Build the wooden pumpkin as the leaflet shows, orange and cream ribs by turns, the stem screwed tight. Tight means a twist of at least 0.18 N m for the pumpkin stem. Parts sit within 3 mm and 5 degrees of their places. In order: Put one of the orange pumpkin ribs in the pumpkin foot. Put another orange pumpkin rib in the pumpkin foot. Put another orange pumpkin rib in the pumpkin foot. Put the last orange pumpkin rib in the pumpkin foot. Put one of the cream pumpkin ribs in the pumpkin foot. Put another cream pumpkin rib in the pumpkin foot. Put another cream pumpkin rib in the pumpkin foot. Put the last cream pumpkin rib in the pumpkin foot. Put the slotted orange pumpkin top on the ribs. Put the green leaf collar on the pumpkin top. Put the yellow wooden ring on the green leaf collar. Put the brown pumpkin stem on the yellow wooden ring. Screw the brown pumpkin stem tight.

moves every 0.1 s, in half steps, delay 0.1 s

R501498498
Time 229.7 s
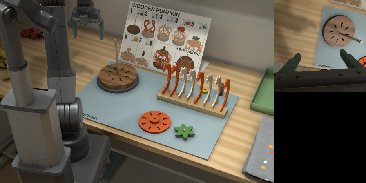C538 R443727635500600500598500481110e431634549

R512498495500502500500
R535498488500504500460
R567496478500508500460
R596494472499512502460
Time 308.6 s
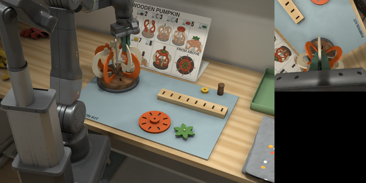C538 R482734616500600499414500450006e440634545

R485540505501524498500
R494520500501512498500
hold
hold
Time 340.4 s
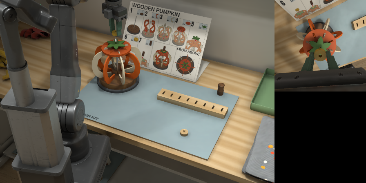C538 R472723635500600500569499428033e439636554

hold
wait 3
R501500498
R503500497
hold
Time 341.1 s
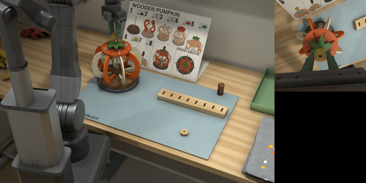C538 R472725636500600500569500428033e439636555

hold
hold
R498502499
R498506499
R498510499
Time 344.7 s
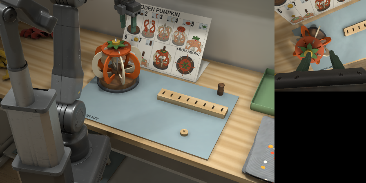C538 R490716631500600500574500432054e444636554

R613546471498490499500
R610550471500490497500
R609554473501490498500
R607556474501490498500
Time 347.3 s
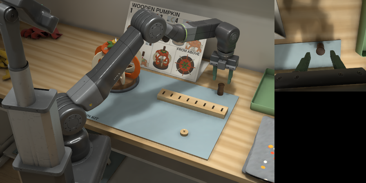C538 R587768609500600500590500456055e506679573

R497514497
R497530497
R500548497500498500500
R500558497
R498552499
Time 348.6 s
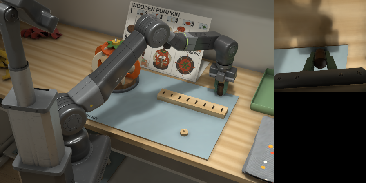C538 R587783608500600500590500457028e510686575

R496462499500488500500
R485438502500470500500
R472420505500454500500
R455412509500444500500
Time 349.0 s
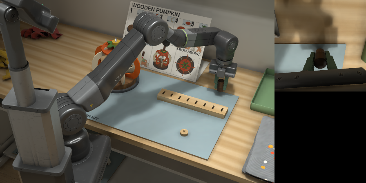C538 R586776609500600500595500468028e507681574

R443414511500440500500
R433418513500438500500
R427424514500438500500
R422428517500438500500
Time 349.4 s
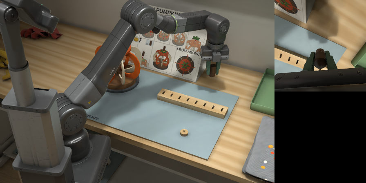C538 R575757611500600500599500512028e496667572

R420430518500438500500
R419432517499436502500
R416436517499438502500
R415438519502438501500
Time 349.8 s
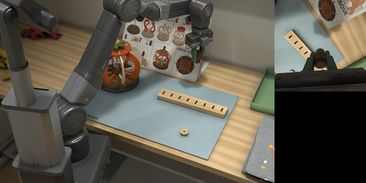C538 R558742615500600500582500557028e482655568

R412440519502438501500
R410442518500438500500
R409446519500438500500
R409448519499438502500
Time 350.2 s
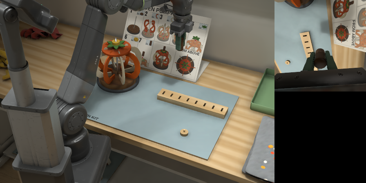C538 R539729619500600500547500588028e468646564

R409450519499438502500
R408452521502438501500
R406454519502438501500
R405460521500438500500
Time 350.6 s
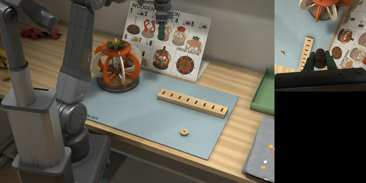C538 R519718624500600500501500600028e456640559

R402466521500438500500
R401474523500436500500
R401482523500436503500
R399500521500438503500
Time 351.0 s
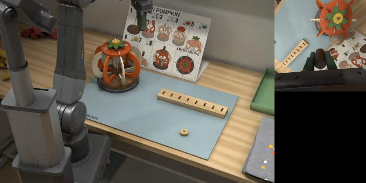C538 R498711629501600500454500589028e446636554

R401518523500438500500
R415540519500442500500
R436556516502450501500
R462552510502462501500
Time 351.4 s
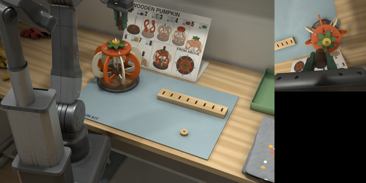C538 R477715634500600499419501558028e439635552

R482536503500476500500
R496518499500488500500
hold
hold
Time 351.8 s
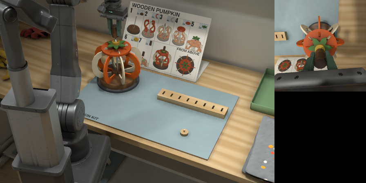C538 R472724636500600500408500540028e438636554

hold
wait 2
R500500497
R501500496
hold
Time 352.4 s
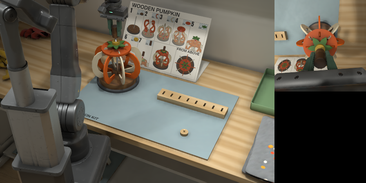C538 R472724635500600500408500540028e439636554

hold
hold
R500502500
R500506500
R500508500
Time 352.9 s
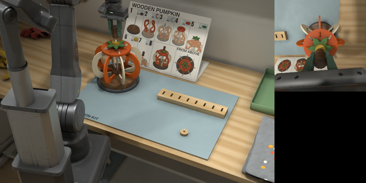C538 R472724636500600500408500540028e439636554

R500508497502500501500
R500510497
R498508499
R498508499
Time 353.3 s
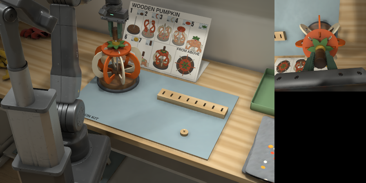C538 R472727636499600500408499540028e439636555

R500508497
R500508497
hold
hold
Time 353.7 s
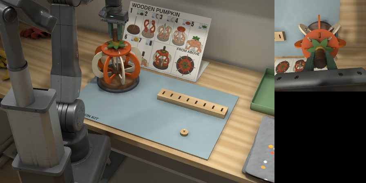C538 R472728636500600500408499540028e439636556

R501500498500550500500
R501502498500600500500
R501502498500616500500
R500502497500618500500
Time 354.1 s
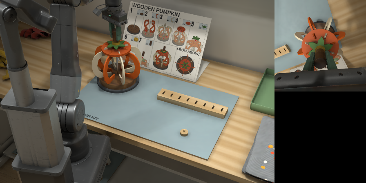C538 R472728636500600500437499578028e439636556

R500502497500620500500
R500502497500620500500
R500502497500618500500
R500502497500618500500
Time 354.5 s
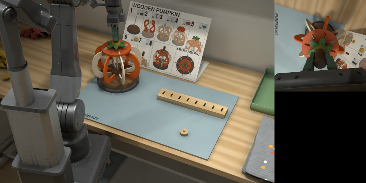C538 R472728635500600500522500598028e439636555

R500502497500618500500
R500502497500618500500
R500502497500620500500
R500502497500620500500
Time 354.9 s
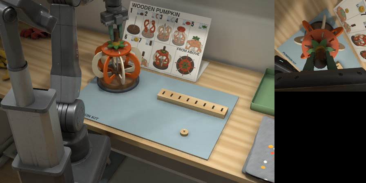C538 R472728635500600500590500544028e439636556

R500502497500618500500
R500502497500618500500
R500502497500620500500
R498502499500620500500
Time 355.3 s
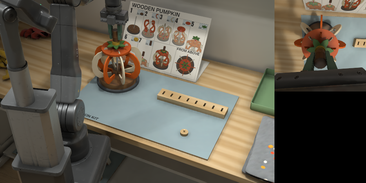C538 R472729635500600500590500457028e439636556

R498502499500618500500
R498502499500618500500
R501502498500618500500
R501502498500618500500
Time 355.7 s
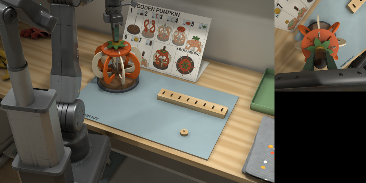C538 R472729635500600500522500402028e439636556

R501502498500620500500
R501502498500620500500
R501502498500618500500
R501502498500618500500
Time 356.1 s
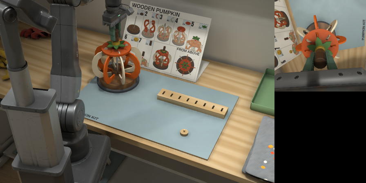C538 R472729636499600500437500422028e439636556

R501502498500620500500
R501502498500612500500
R501502498500568500500
R501500498500524500500
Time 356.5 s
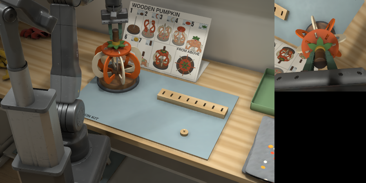C538 R472729636499600500400499494028e439636556

hold
hold
R500502497500500500510
hold
hold
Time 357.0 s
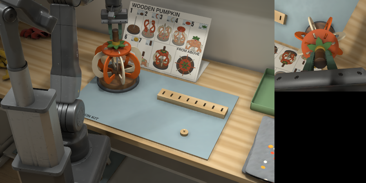C538 R472729636500600500400500498028e439636556

hold
R500498500500490500500
R500498500500450500500
R498498499500406500500
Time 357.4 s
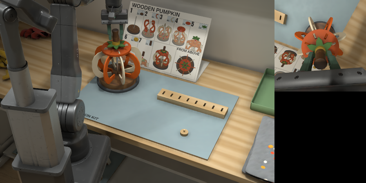C538 R472729636499600500400499496038e439637556

R500498497500386500500
R500498497500382500500
R500498497500382500500
R498498499500382500500
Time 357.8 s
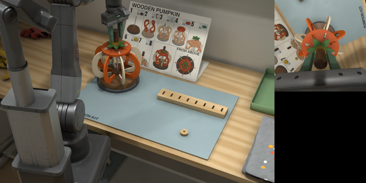C538 R472729636500600500433499426038e439637556

R498500499500382500500
R500500497500382500500
R500498497500382500500
R500498497500382500500
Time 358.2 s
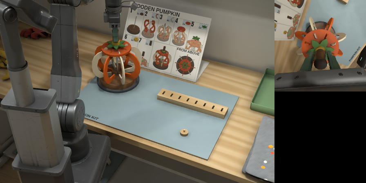C538 R472729635500600500516500401038e439637556

R498498499500380500500
R498500499500380500500
R498500499500382500500
R500498497500382500500
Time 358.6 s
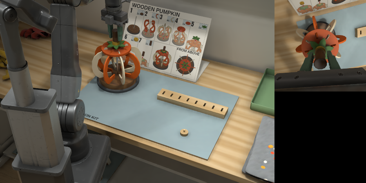C538 R472729635500600500588500452038e439636556

R501498498500382500500
R501498498500382500500
R498500499500382500500
R498498499500382500500
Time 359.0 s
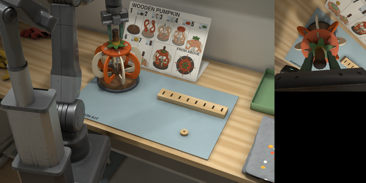C538 R472729636500600500592500538038e439636556

R498498499500382500500
R500500497500382500500
R500500497500382500500
R500498497500382500500
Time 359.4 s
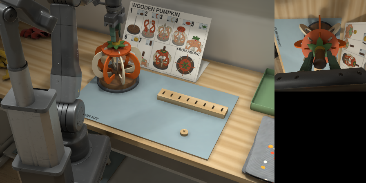C538 R472729636500600500528500596038e439636556

R498498499500382500500
R498498499500382500500
R500498497500382500500
R500500497502390501463
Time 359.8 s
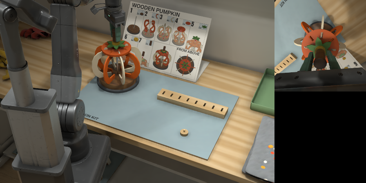C538 R472729636500600500442500582038e439636556

R500500497502432501500
R498498499500476500500
hold
hold
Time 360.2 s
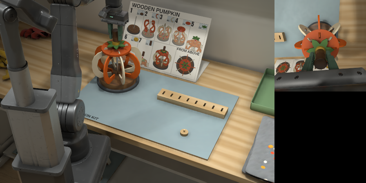C538 R472729635499600500409500541028e439636556

hold
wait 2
R501498498500550500500
R501498498500600500500
R501498498501616498500
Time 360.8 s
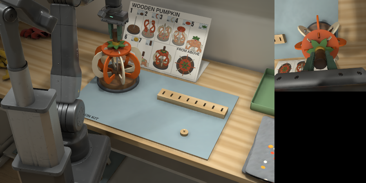C538 R472729635499600500416500554028e439636556

R501498498500618500500
R501498498500618500500
R500498497500618500500
R500498497500620500500
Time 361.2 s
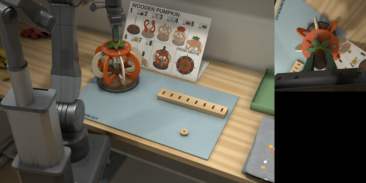C538 R472729635500600500489500599028e439636556

R500498497500620500500
R500498497500618500500
R500498497500618500500
R500498497500618500500
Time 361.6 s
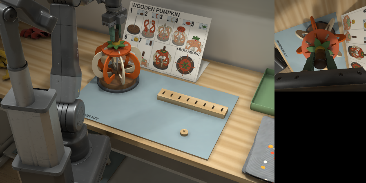C538 R472729635500600500571500570028e439636556

R500498497500618500500
R500498497500618500500
R500498497500620500500
R500498497500620500500
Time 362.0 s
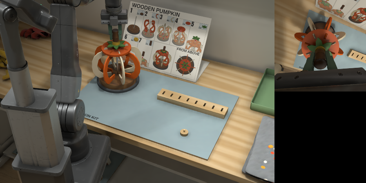C538 R472729635500600500599500488028e439636556

R500498497500618500500
R500498497500618500500
R500498497500618500500
R500498497500618500500
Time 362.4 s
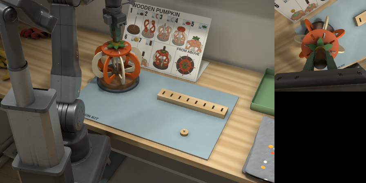C538 R472729635500600500552500415028e439636556

R500498497500620500500
R500498497500620500500
R500498497500618500500
R500498497500618500500
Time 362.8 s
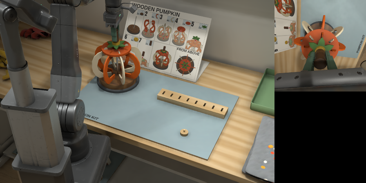C538 R472729635500600500465500406028e439636556

R500498497500618500500
R500498497500618500500
R500498497500610500500
R500498497500570500500
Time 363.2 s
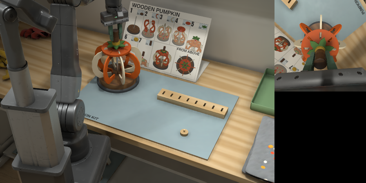C538 R472729635500600500405500468028e439636556

hold
R500498497500504500500
hold
hold
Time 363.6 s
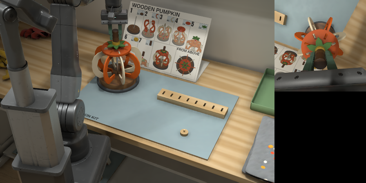C538 R472729635500600500400500499028e439636556

R500498497500500500511
hold
hold
hold
R500498500500490500500
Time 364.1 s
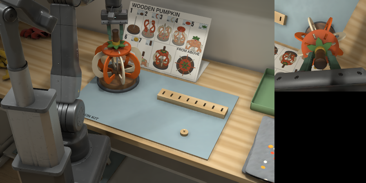C538 R472729635500600500400500499039e439636556

R500500500500450500500
R498500499500406500500
R500498497500386500500
R500498497500382500500
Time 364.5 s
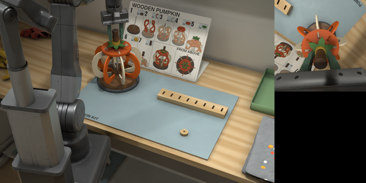C538 R472729635500600500407500463039e439637556

R498498499500382500500
R498500499500382500500
R500498497500380500500
R500498497500380500500
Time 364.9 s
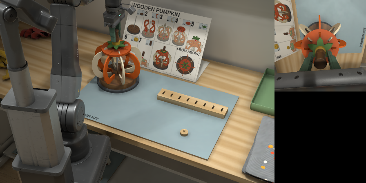C538 R472729635500600500471500404039e439637556

R498498499500382500500
R498500499500382500500
R500500497500382500500
R500498497500382500500
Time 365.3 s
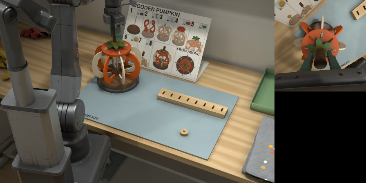C538 R472729635500600500557500418039e439636556

R498498499500382500500
R500498500500382500500
R501500498500382500500
R500500497500382500500
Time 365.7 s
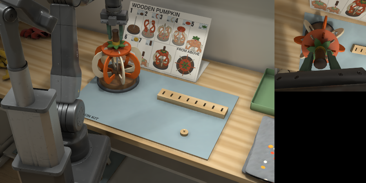C538 R472729636500600500600500494039e439636556

R498498499500380500500
R498498499500380500500
R500498497500382500500
R500498497501382498500
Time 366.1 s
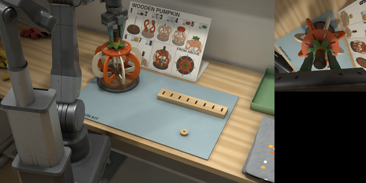C538 R472729636499600500567500575039e439636556

R498498499501382498500
R498500499500382500500
R500500497500382500500
R501498498500382500500
